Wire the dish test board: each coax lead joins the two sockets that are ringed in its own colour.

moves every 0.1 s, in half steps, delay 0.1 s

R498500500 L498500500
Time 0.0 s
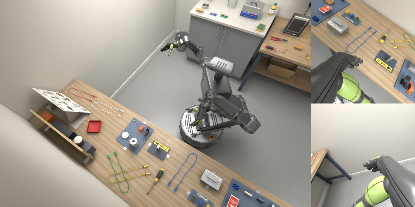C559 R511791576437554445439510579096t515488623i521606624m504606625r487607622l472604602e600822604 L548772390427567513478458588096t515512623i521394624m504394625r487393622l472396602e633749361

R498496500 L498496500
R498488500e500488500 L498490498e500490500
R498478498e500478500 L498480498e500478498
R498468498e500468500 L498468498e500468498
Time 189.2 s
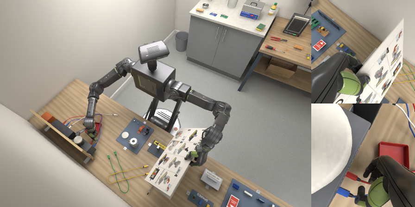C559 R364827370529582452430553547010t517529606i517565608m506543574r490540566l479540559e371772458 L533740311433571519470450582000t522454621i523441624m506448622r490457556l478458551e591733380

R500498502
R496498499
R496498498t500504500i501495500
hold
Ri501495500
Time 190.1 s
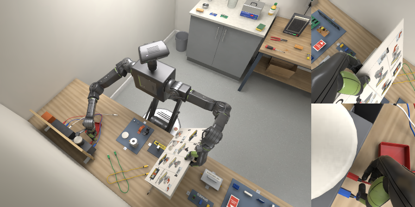C559 R364827369529582452430553547000t518534607i519556608m506543574r490540566l479540559e372771457 L533740311433571519470450581000t522454621i523441624m506448622r490457556l478458551e591733380

Rt500500499i500499499
Rt501510496i502493495m500500499r500500499l500500499
Rt500504500i501495499m499500500r499500500l500500501
Rt500503501i500496500r500500501
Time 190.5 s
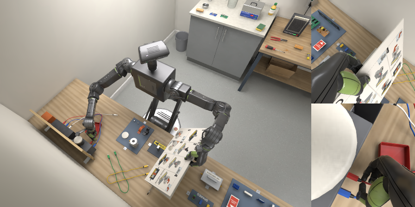C559 R364827369529582452430553547000t518537605i520552607m506543574r490540566l479540559e372771457 L533740311433571519470450581000t522454621i523441624m506448622r490457556l478458551e591733380

Rt500505498i500494497r500500499l500499500
Rt502516491i503486490m501500497r500500497l500500497
Rt502517490i503485489
Rm500500497r500500497l501501497
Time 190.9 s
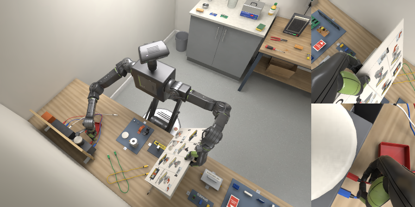C559 R364827369529582452430553547000t518537606i519551607m506543572r490540564l479539558e372771457 L533740311433571519470450581000t522454621i523441624m506448622r490457556l478458551e591733380

Rm500500497r500500497l501501498
Ri503485490m500500497l501501498
Rm500500497r500500497l500500498
Rm500500497l500500498
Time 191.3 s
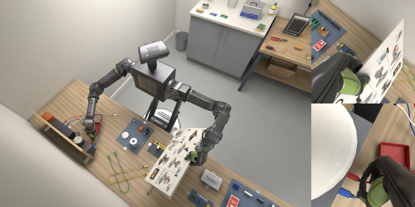C559 R364827369529582452430553547000t518538606i519551607m507543568r490540561l479540555e372771457 L533740311433571519470450581000t522454621i523441624m506448622r490457556l478458551e591733380

Rm500500497r500501497l500500498
R500496502m500500497r500501497l500501498
R500496500
R498496498m500501498r500501498l500501499
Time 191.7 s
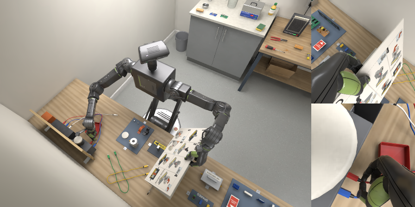C559 R364827369529583452430553548000t518538606i519551607m507543565r490541558l478541552e372771457 L533740311433571519470450581000t522454621i523441624m506448622r490457556l478458551e591733380

R496496498l500501499
R495496495t502519488i504482487m500501499r500501499
R495496493t503522485i505480484r500502499
R493496491t504525482i506477481
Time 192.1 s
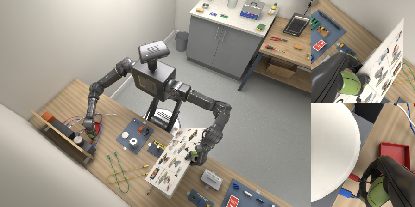C559 R364827369529583452430553548000t518538606i519551607m507545563r490542556l478542551e372771457 L533740311433571519470450582000t522454621i523441624m506448622r490457556l478458551e591733380

Rt504527479i506475478
R491494491t505528476i507473475
Rt505529475i507473473
Rt506527476i507473474
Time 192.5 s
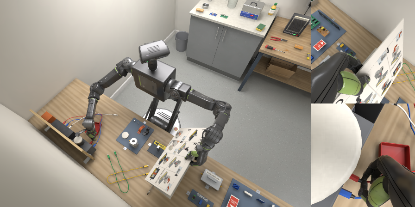C559 R364828369529583452430553548000t517542604i520550606m507545563r490543556l478542551e373771456 L533740311433571519470450582000t522454621i523441624m506448622r490457556l478458551e591733380

Rt507527476
R493494489t507527476
Rt507527475i507472473
hold
R495494493t508523479i507475477m500500501r499500501l500499501
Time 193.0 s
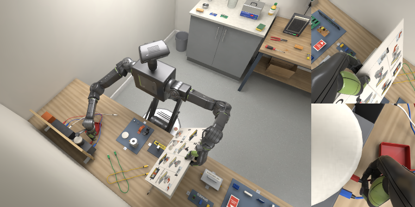C559 R364828369529583452430553548000t515545605i520550606m507545563r490543556l478542551e373771456 L533740311433571519470450582000t522454621i523441624m506448622r490457556l478458551e591733380

R498492498t506511491i503488490m500498503r499500503l501498502
R500492500t503491500i499507500m500499507r500499506l500499504
R500494500t503484503i498515502r500498506l501499505
R500496502t505483504i498516502m500500504
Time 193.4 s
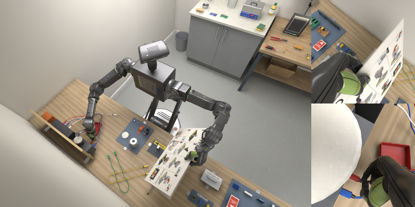C559 R364828368529582452430553548000t514541604i519553606m507543568r490542560l478541554e372772457 L533740311433571519470450581000t522454621i523441624m506448622r490457556l478458551e591733380

R501498508t504487502i498512501m500500502l500500502
Rt501497499i500503500m500500504r500500502l500500502
Rt499502499i500499500r500500502
Rr500500502
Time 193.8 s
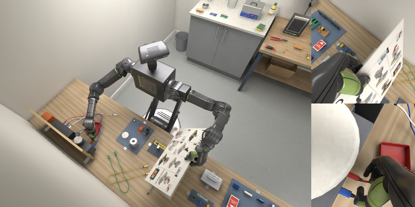C559 R364827369529582452429553547013t518527607i517567608m507543572r490541564l478540558e372772457 L533740311433571519470450581000t522454621i523441624m506448622r490457556l478458551e591733380

Rl500500501
Ri500499500r500499501
Rt500498500i500502500l501499501
Rr500499501
R499498504
hold
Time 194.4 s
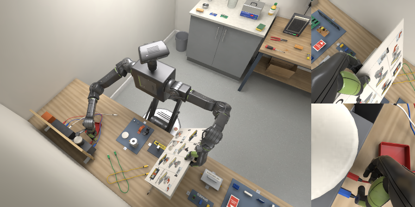C559 R364827369529582452430553547013t517528607i517567608m507543574r490540566l479539559e372772457 L533740311433571519470450581000t522454621i523441624m506448622r490457556l478458551e591733380

hold
hold
R500488514
R501470536
R505460555
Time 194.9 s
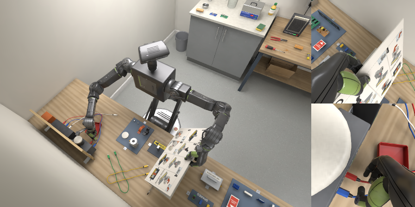C559 R364826371529582452429553547013t517527607i517567608m507543574r490540566l479539559e371772458 L533740311433571519470450581000t522454621i523441624m506448622r490457556l478458551e591733380

R512462564
R514474552
R507488525
Re498492502
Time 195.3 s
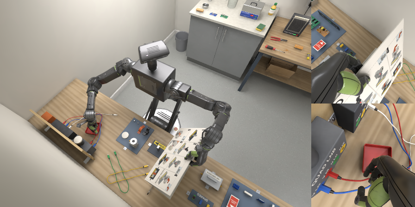C559 R366819382529582451430553547013t517527607i517567608m507543574r490540566l479539559e366770470 L533740311433571519470450582000t522454621i523441624m506448622r490457556l478458551e591733380

hold
hold
hold
hold
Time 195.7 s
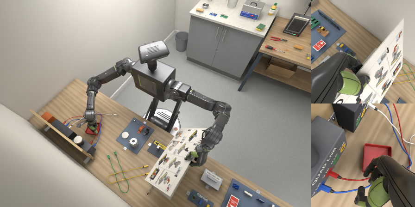C559 R366819381529582451430553547013t517527607i517567608m507543574r490540566l479539559e366769470 L533740311433571519470450581000t522454621i523441624m506448622r490457556l478458551e591733380

hold
R499498504
R499498504
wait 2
R521494507498488512500
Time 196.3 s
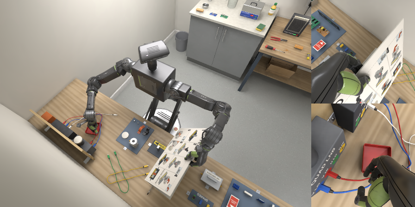C559 R366819382529582452430553547013t517527607i517567608m507543574r490540566l479539559e366769470 L533740311433571519470450581000t522454621i523441624m506448622r490457556l478458551e591733380

R543488509498476528500
R563486514495466540500
R574484517488458547500
R578486518484454546500
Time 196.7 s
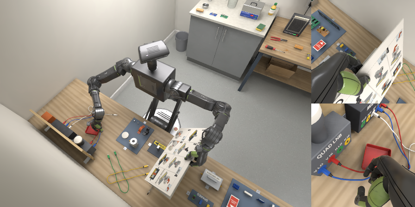C559 R376817384519587454412536530013t517527607i517567608m507543574r490540566l479539559e366769471 L533740311433571519470450581000t522454621i523441624m506448622r490457556l478458551e591733380

R574486517480454544500
R561488516480460534500e498504512
R543490511483470522500e497498510
R521494507490484513500e499502506
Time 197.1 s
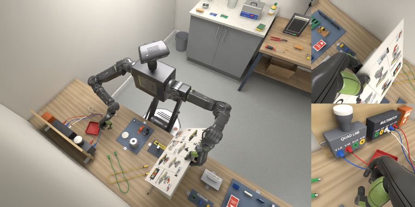C559 R391815386509584447400509498013t517527607i517567608m507543574r490540566l479539559e366770474 L533740311433571519470450582000t522454621i523441624m506448622r490457556l478458551e591733380

hold
hold
hold
R499498504
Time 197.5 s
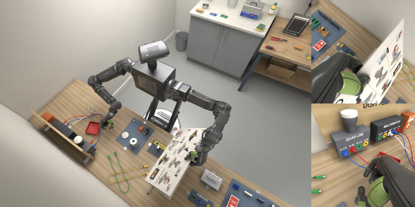C559 R392814387508583445400505493013t517527607i517567608m507543574r490540566l479539559e366771474 L533740311433571519470450581000t522454621i523441624m506448622r490457556l478458551e591733380

hold
B500497500
B500489500
B500478501
B499466501
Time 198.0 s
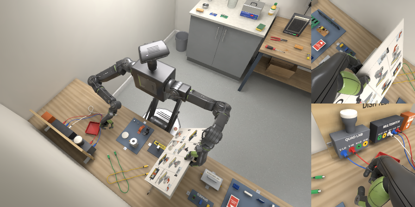C559 R391814388508583445400505493013t517527607i517567608m507543574r490540566l479539559e362770477 L532740312432571519470450581000t522454621i523441624m506448622r490457556l478458551e587733382

B499455501
B499447501
B499440501
B499436501
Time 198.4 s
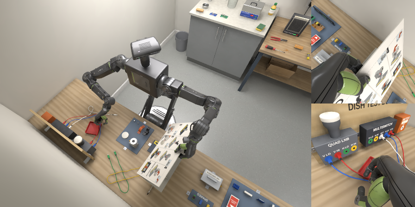C559 R376814398508583445400505493013t517527607i517567608m507543574r490540566l479539559e349770487 L517740323433571519470450581000t522454621i523441624m506448622r490457556l478458551e575733392

B499435502
B499435502
B499438501
B499441501
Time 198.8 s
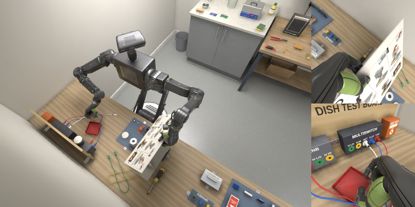C559 R354814414509583445400505492013t517527607i517567608m507543574r490540566l479539559e327771501 L495740339433572518469450581000t522454621i523441624m506448622r490457556l478458551e553733408

B500449501
L504498501 B500457501
B500467501
B499479501
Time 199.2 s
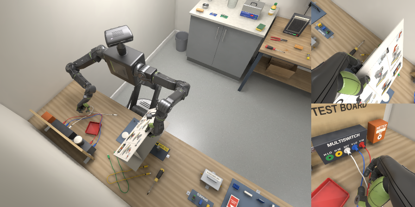C559 R335814427509583445400505492013t517527607i517567608m507543574r490540566l479539559e308771514 L476739353433572518469451581000t522454621i523441624m506448622r490457556l478458551e534733422

B500490500
hold
hold
hold
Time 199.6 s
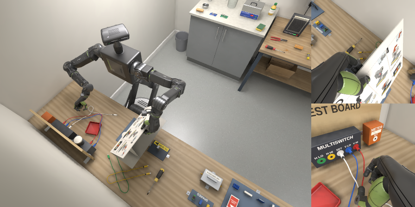C559 R331814430509583445400505492013t517527607i517567608m507543574r490540566l479539559e303771517 L472740356432571518469450581000t522454621i523441624m506448622r490457556l478458551e529733425

hold
hold
hold
hold
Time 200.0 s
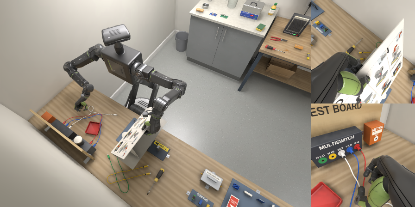C559 R331814430509583445400505492013t517527607i517567608m507543574r490540566l479539559e303771517 L473740355432571518469450581000t522454621i523441624m506448622r490457556l478458551e529733425

hold
R528498504502482502500
R558496505504464502500 L499496504
R582492508505448505500
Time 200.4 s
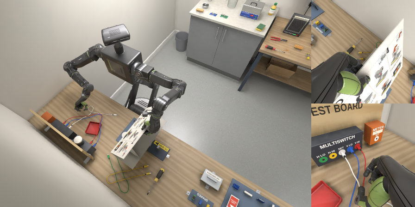C559 R333814430511583446401504487013t517527607i517567608m507543574r490540566l479539559e303771517 L473740355432571518469450581000t522454621i523441624m506448622r490457556l478458551e529733425

R598490508507434507500e498484488
R602494507507428507500e496480485
R598502506505428507500e498484486
R592518506503428506500e502492484
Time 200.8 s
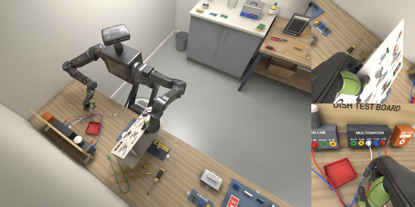C559 R354813431529587459417501445013t517527607i517567608m507543574r490540566l479539559e303768515 L473740356432571518469450581000t522454621i523441624m506448622r490457556l478458551e529733425

R586536505503426504500e504496482
R580556504503428504500e507504479
R574568503501430504500e512506469
R560566504502442502500
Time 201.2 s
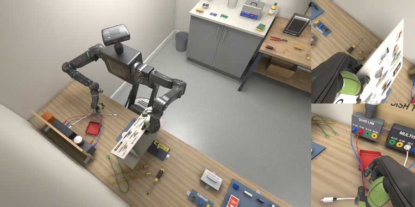C559 R374821433540590481457500410013t517527607i517567608m507543574r490540566l479539559e304767511 L473740356432571518469450581000t522454621i523441624m506448622r490457556l478458551e529733425

R540550503502458502500
R522526503500476502500
hold
R498500504
